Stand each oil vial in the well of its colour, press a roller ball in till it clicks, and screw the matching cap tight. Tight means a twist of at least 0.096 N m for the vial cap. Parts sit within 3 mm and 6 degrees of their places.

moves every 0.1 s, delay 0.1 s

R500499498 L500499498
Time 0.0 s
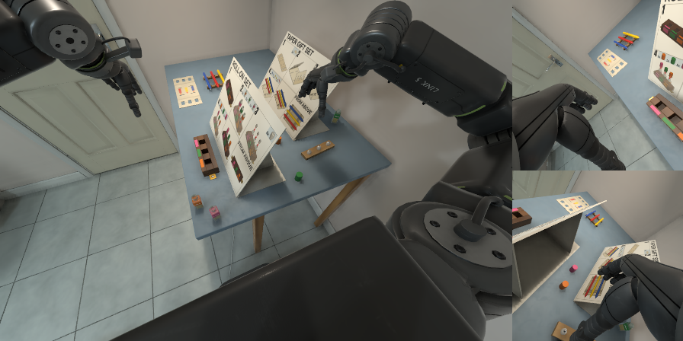C555 R538569356500600500461500592081t513490603i518589604m503589605r489590602l476588586e610550299 L428559343500600500538500408081t513510603i518411604m503410605r489410602l476412586e391527261

hold
Ri501500500r500491501l500498501
R499499499m501500500r500464495l502480506
Ri502500500m502500500r502446473l505455497 L499500499
Rr502456456l506448473
Rl503467461
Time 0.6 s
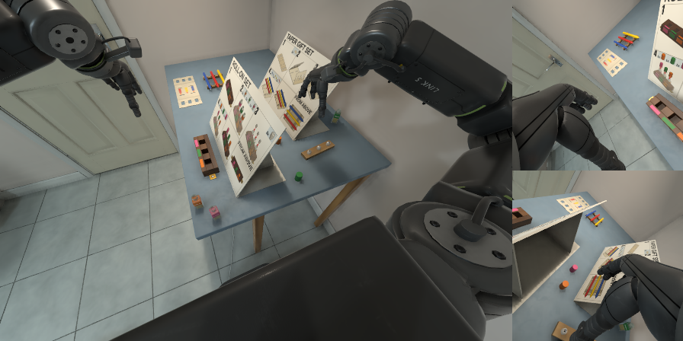C555 R538569356500600500461500592081t513490603i519589604m504589605r489553596l478566591e610550299 L428559343500600500538500408081t513510603i518411604m503410605r489410602l476412586e391527261

Rl502489470
Rl500500486
Ri500499500r500501496l501501495
R500500500498501502500t500506501i500491501m500494500r500501496 L497503491500501500500e495498492
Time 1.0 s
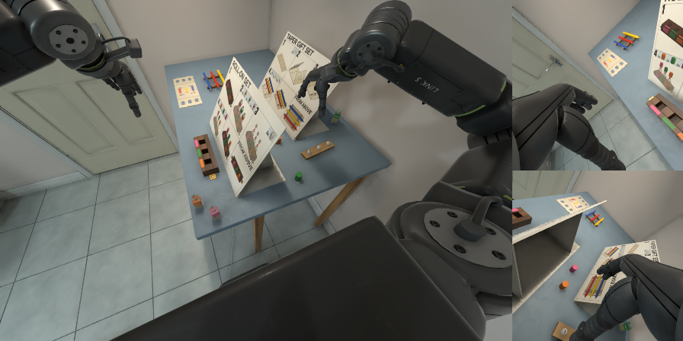C555 R538569356500600500461500592081t513489603i520589604m505589605r491533559l482532553e610550299 L428559343500600500538500408081t513510603i518411604m503410605r489410602l476412586e392527261

R501501502495502505500t500511501i500486501m500488500 L492509479500504500500e488494480
R502501505491503509500t500511501i500486501m500488500 L486518464500507500500e479491463
R502501508488504513500t500512500i500488500m500488500 L481524451500509500500e474492451
R502500510486506516500t500512500i500495500m500488500 L479529443500511499500e470502443
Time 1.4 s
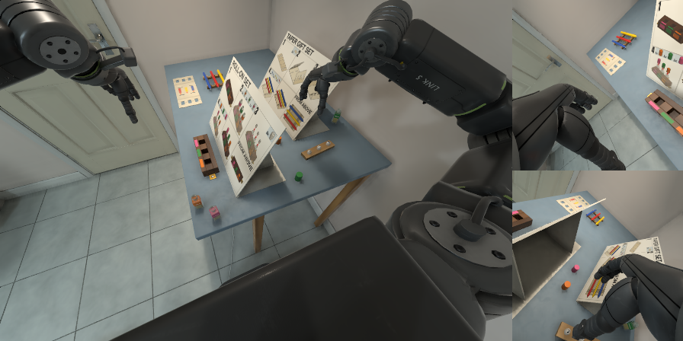C555 R538569357495600495463503593066t513499605i520576606m505579605r491534556l482533550e610550299 L426562338499600500535500406081t513510603i518411604m503410605r489410602l476412586e388525255

R503500511485507518500t500506500i500497500m500495500 L478532439500512499500e470514440
R503499512485508519500t500506500i500497500m500495500 L477533439499512499500
R504498512485508519500t500504500 L477533439499512500500
R504497512485508519500t501517498i500492499m500492498r500500498l500500498 L477532439499512500500
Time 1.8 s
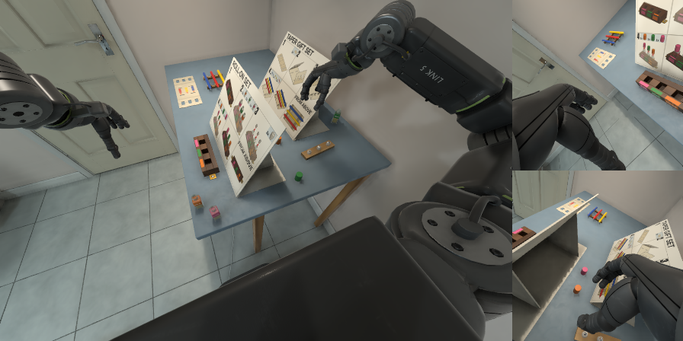C555 R538570360476595480468512594048t513509605i520569606m505570605r491534556l482533550e610550299 L419572320500600501523501403081t513510603i518411604m503410605r489410602l476412586e378528236

R504496511486509519500t500502500i500499500m500498500r501500500l500500499 L478532440499512500500
R504495511486510519500r500500501l500499500 L480528446499510500500
R504494511486510519500r500500501l500500501 L484524455499508500500
R505494512486510519500 L489516469499506500500
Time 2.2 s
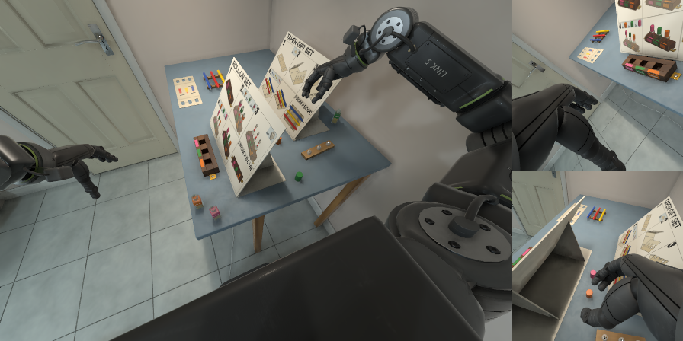C555 R539568364454583468473521594037t513516604i520566605m505565605r492533555l482533549e610551299 L412582302500600501510501401081t513510603i518411604m503410605r489410602l476412586e373539214

R505494512487510519500 L494509483
R505493512487511519500t500499500
R505493512486511519500
R506492511486511519500 L500500498
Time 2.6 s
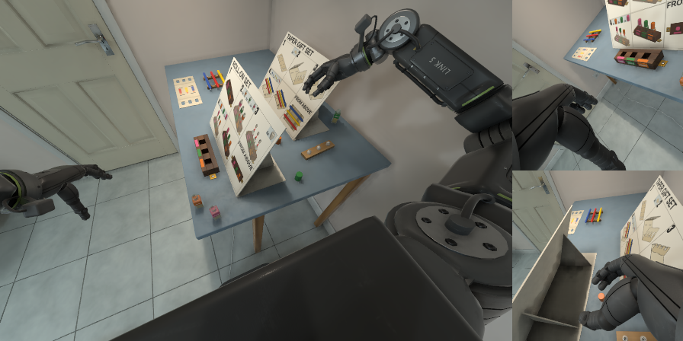C555 R540566368434565463478531593041t513513605i520567606m505566605r492533556l482533550e610551299 L409586294500600500505500400081t513510603i518411604m503410605r489410602l476412586e374544204

R506492511486511519500
R506492510486511519500
R505492510485511518500
R505492510485511518500
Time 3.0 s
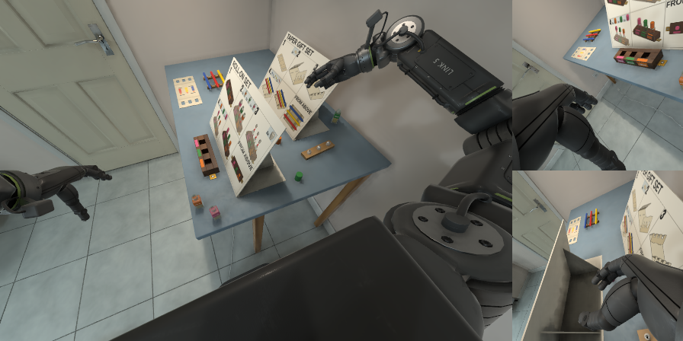C555 R541563372418543463482542589042t513512605i520567606m505566605r492533556l482533550e610552299 L409587294500600500505500400081t513510603i518411604m503410605r489410602l476412586e373544204

R504492510484511518500
R504492509484511517500
R504492508484510517500
R504493508483510517500
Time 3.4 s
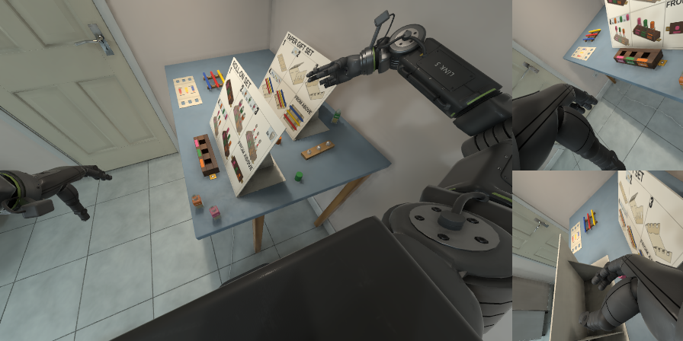C555 R542560376407519468483554583042t513512605i520567606m505566605r492533556l482533550e610553299 L409587294500600500505500400081t513510603i518411604m503410605r489410602l476412586e373544204

R503493508483509517500
R502493508482509517500
R501494507482509516500
R500494506482509516500
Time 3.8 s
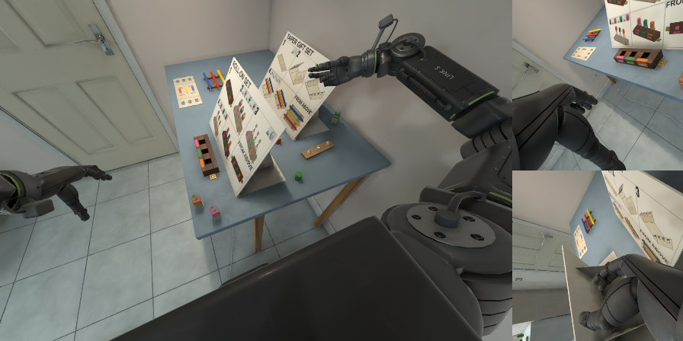C555 R543557379403495477480565573042t513512605i520567606m505566605r492533556l482533550e610554299 L409587294500600500505500400081t513510603i518411604m503410605r489410602l476412586e373544204

R500494506482509516500
R499494507481508516500
R499493508481508516500
R498493508481508515500
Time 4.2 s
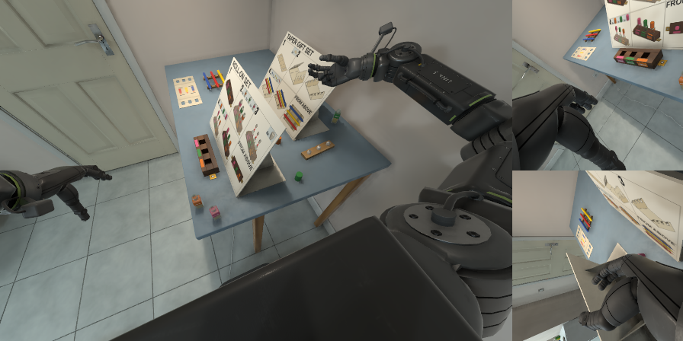C555 R543554382404474490473575561042t513512605i520567606m505566605r492533556l482533550e611554298 L409587294500600500505500400081t513510603i518411604m503410605r489410602l476412586e373544204

R498492508481509515500
R498492509481510515500
R499491510482510515500
R499490510482510516500
